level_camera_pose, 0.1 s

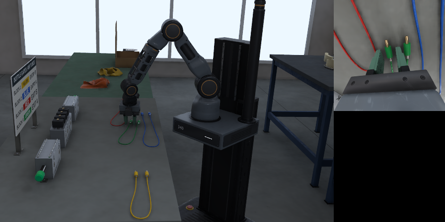R -155 683 1863, 3 98 21, 100 -1 -7, 31. Base. Camera 699, 1 32 95, 100 -4 0
R461671716503598521600499493031 B500500500

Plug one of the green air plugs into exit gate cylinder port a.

R461671716502598521600499493000
